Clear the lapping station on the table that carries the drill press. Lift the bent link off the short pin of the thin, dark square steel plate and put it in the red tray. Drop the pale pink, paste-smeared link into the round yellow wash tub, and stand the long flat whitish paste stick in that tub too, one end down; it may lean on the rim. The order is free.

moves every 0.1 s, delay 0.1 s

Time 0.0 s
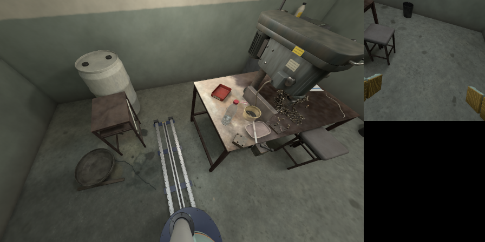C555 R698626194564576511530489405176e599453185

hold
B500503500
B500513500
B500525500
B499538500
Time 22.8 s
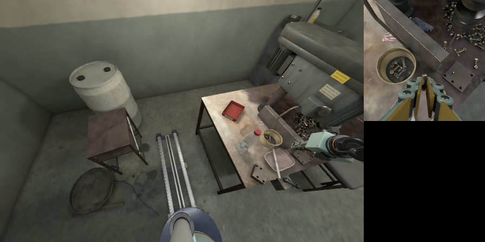C555 R668670322519591537585503447010e616485259

R468495544502491501500
R470496546502491500500
R472498547502491500500
R472500547502492500500
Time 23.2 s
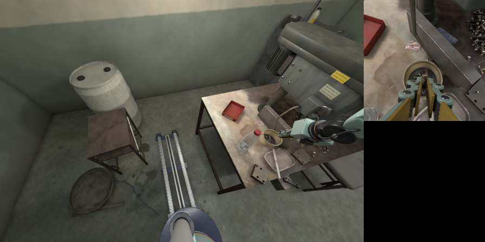C555 R655668340515591540591503458010e607485268

R473501547502492500500
R472503547502492500500
R473504547502492500500
R474505547503492499500
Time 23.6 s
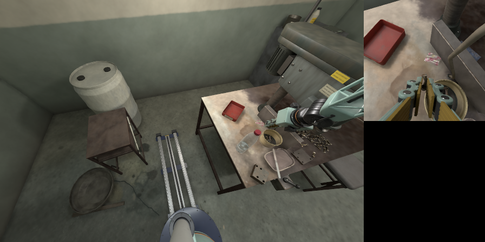C555 R643670360511590541595503469010e600489279

R474506547503492499500
R474507548503493499500
R474509547502493500500
R475509548502493500500
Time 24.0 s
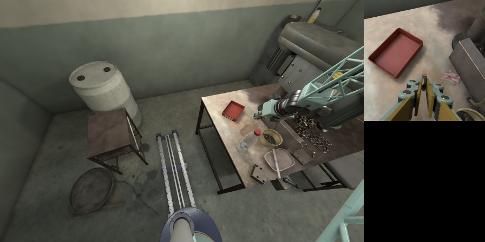C555 R632673379507589544598502479010e594495290

R475510547502493499500
R474510548503494499500
R475511547503494499500
R477511545503494499500
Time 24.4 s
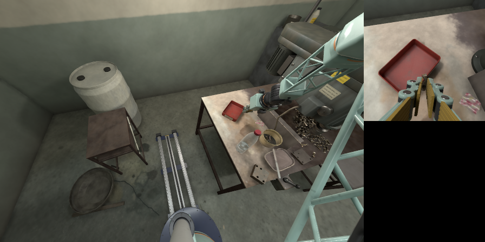C555 R621678398504589545599501489010e588503301

R478511541503495499500
R484507533503496499500
R489504523
R496501513502499500500
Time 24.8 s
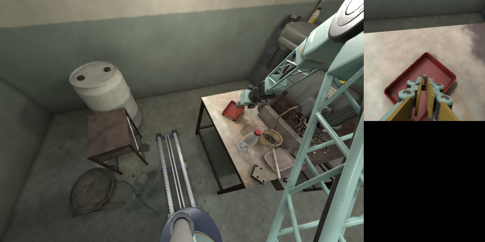C555 R612683413502588547600500496010e582511310

hold
hold
hold
R500511500
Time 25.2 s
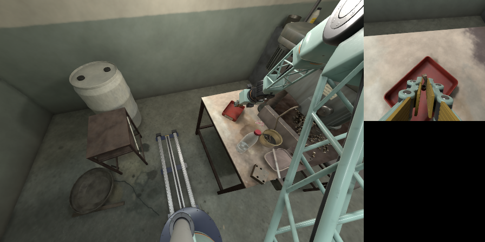C555 R612683415502587548600500496010e581513312

R501522499
R502530500
R502528500
R501523500
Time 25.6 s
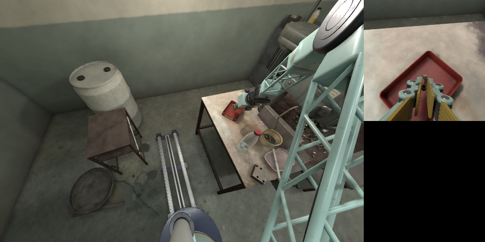C555 R612692415502588548600500496010e583518314

R501517501
R501508500
hold
hold
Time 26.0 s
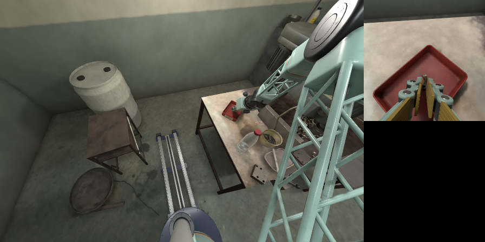C555 R612699415502587548600500496010e585524317

hold
R499500500500500500516
hold
R500500500
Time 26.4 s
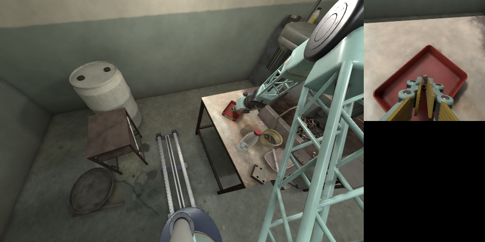C555 R612698415502587549600500496015e585524317

hold
hold
hold
R500489498501499500500
R500477495502498500500
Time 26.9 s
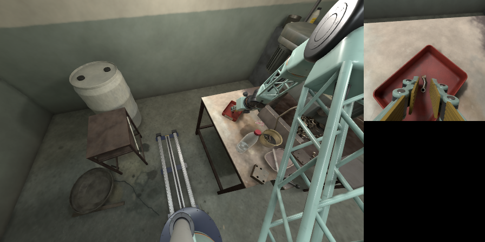C555 R612698415502587549600500496026e585524317

R503464487502498499500
R507461479502498499500
R515464469502499500500
R523472460501500501500
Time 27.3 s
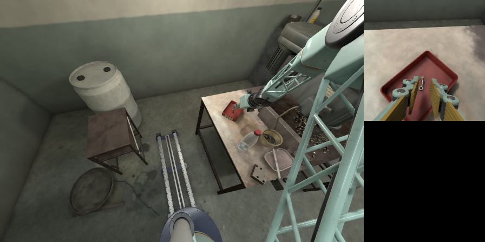C555 R614685410502586552600498499026e585513310

R526479456500501501500
R526480453500501501500
R524483452500501501500
R524486450499501500500
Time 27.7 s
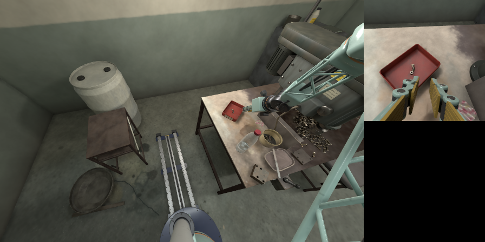C555 R624674393503584554600498497026e591500297

R521488450499502500500
R520491448499502501500
R519496447498502501500
R518502446498503501500
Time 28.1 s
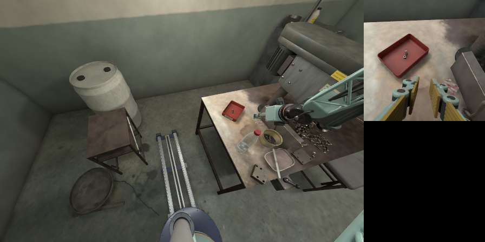C555 R634668372505584554600498495026e598491284

R516508446498503501500
R515513445497503501500
R514515447497503501500
R513516447497503501500
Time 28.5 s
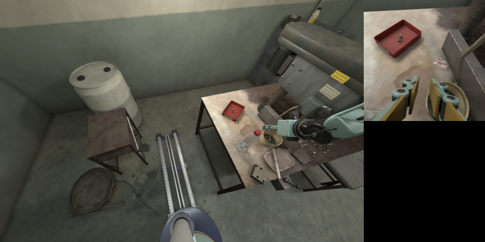C555 R641670349506584553600499490026e606488273

R513518448497503502500
R513519448497504502500
R513521448496504501500
R512520449496504501500
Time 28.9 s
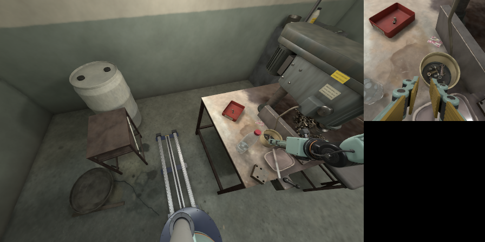C555 R646677327507586551599500485026e617490264

R511520452497504500500
R511519455497504500500
R509515465497504500500
R506510476
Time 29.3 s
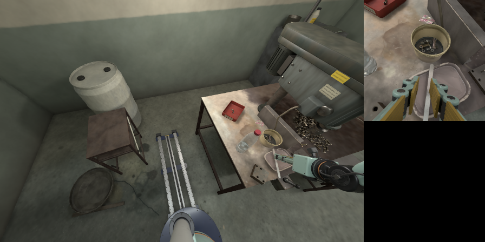C555 R651685306510587548598500480026e628494256

R502505488498501500500
hold
hold
hold
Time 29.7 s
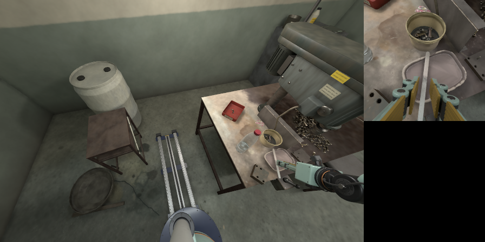C555 R653688299510588547598500478026e632496252

hold
hold
R502507502
R502514504
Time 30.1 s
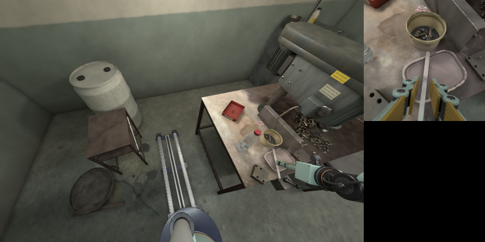C555 R653688300510588546598500478026e632496253

R502518504
R502516503
R501514502
R500512501
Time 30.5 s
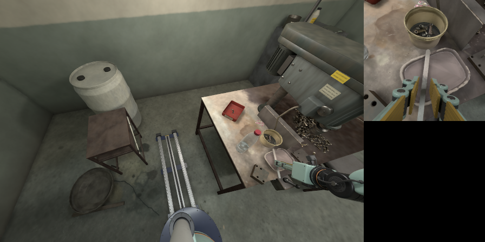C555 R654694301510588546598500478026e635502256

R500506500
hold
hold
hold
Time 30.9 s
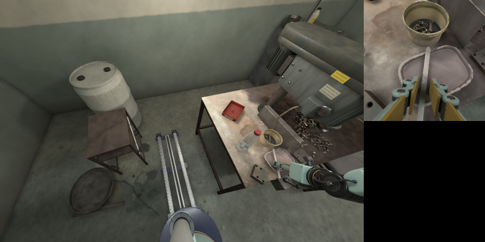C555 R654697301510588546598500478026e637505257

R500500500500499500474
hold
hold
hold
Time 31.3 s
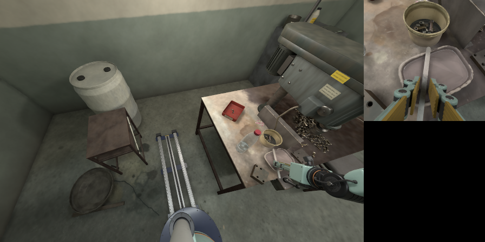C555 R654697301510588546598500479016e637505257

hold
hold
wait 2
R500490499502500502500
R500479497504500505500
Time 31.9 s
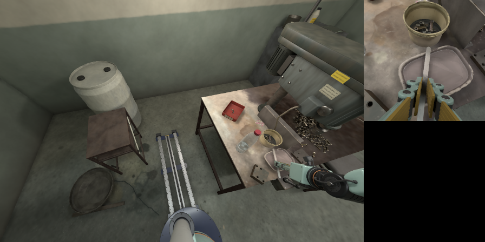C555 R654697301510588546598500479011e637505257

R501472491503500508500
R503471487501500509500
R505473483497500508500
R506477482493500505500
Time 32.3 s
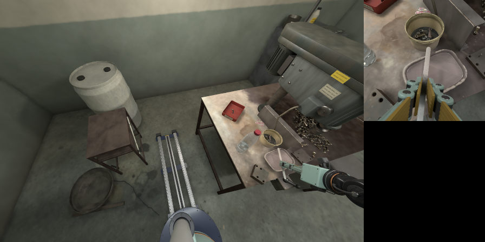C555 R654685297502587549597510478011e635496248

R506480482490500502500
R506481482489500500500
R507480483488500498500
R507481485488500497500
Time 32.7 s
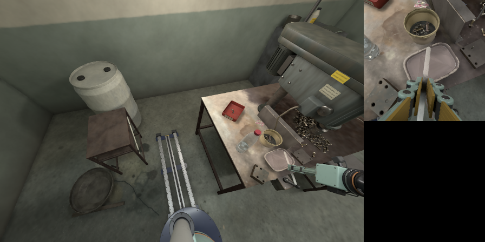C555 R657677290500593538597510476011e629486242

R506482491490499497500
R505483498493498497500
R504485505494496498500
R503486511495493500500
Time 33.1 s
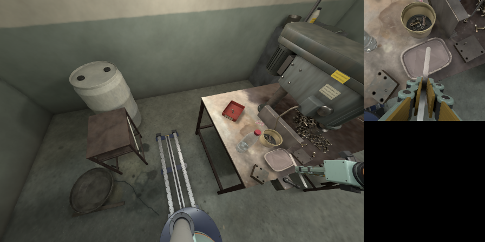C555 R659669287502596527597504478011e620479241

R502489516495492502500
R502491520495490502500
R501492523494488502500
R500493526492487502500
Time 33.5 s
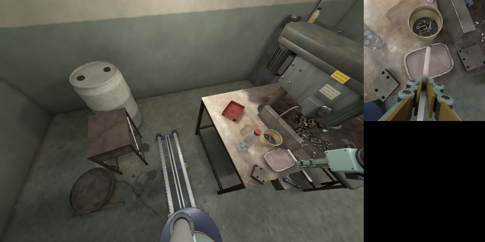C555 R660664294497598520599505491011e616477245

R500494528490487501500
R499495529488487499500
R499496529487487497500
R499498528486487496500
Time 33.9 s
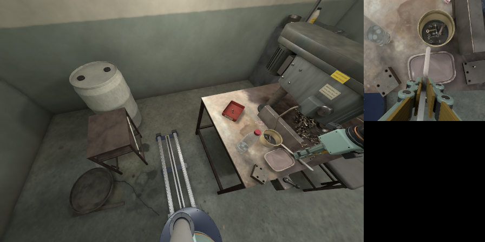C555 R660661305493600503599506510011e613481256

R499498527486487495500
R500498527485488494500
R499498526485489492500
R499500526485490491500
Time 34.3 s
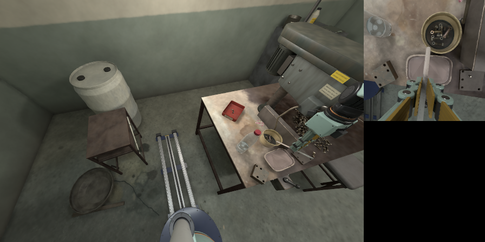C555 R660660317500598482596504526011e607488272

R497500525485490490500
R498500525486490489500
R498500524486491488500
R498500524486492487500
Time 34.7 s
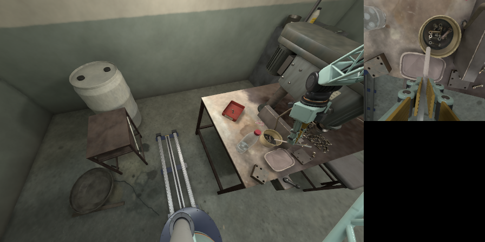C555 R660660327517592463592499539011e599497288

R498501523487492487500
R498501520488492488500
R498501515491494490500
R498501510494496493500
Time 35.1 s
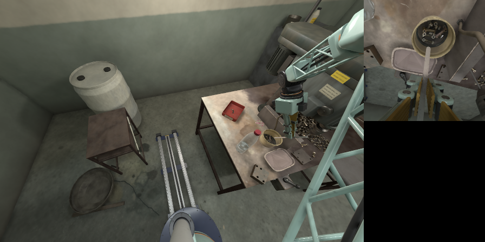C555 R660659336535580451587492549011e591507303

R498501504497498496500
hold
hold
hold
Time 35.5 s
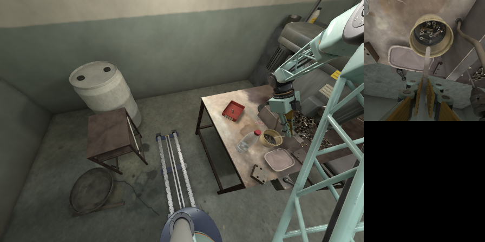C555 R659659338541575448585489552011e587511308

R501508497
R502517495
R503527491
R503531490
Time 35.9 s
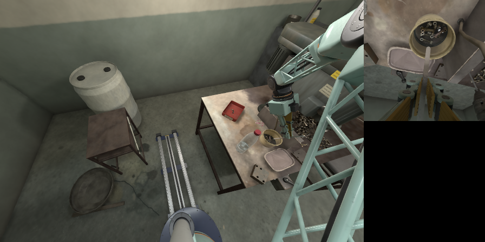C555 R660664337540576448585490551011e588513308

R502529492501499500500
R501523495
R500517498
R499515502
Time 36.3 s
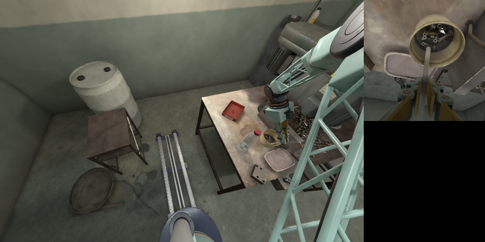C555 R661676333541576449585489552011e591519311

R498511504
R498510505
R499508503
hold
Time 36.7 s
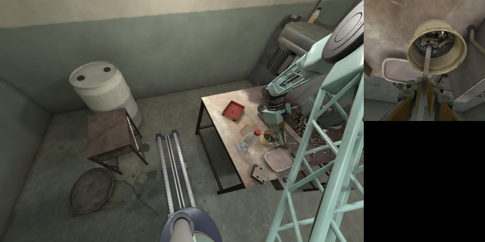C555 R660680335541576449585489551011e592523313

R500502500
hold
hold
R500501500500500500518
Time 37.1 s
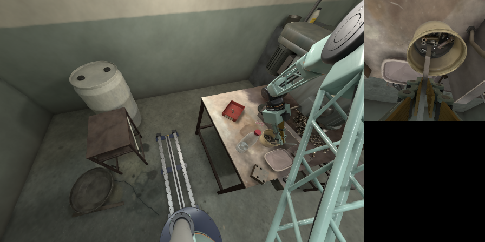C555 R660680335541576449585489552011e592523313

hold
hold
hold
hold
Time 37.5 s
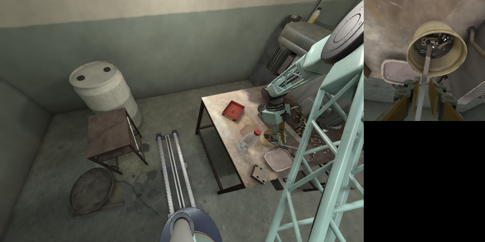C555 R660681335541576449585489552028e592523313

hold
hold
hold
hold
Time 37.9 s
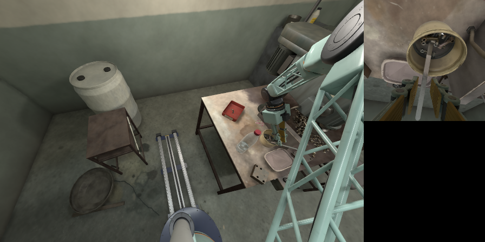C555 R660681335541576449585489552029e592523313

R496494506
R491488512
R486479518
R484474521501499499500
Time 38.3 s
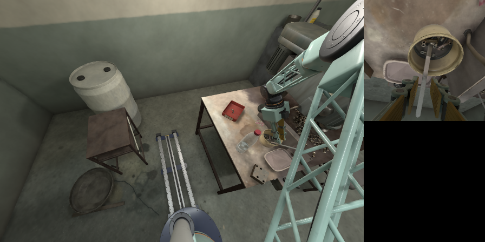C555 R657677338541576449585489552029e590522313

R484470522502498499500
R485470519503497499500
R490477514502498499500
R493484510502499499500
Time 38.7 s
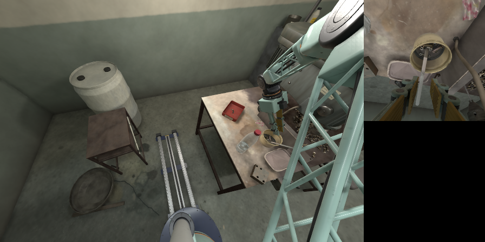C555 R651665347544577454583486554029e582515313

R496493506
hold
hold
hold
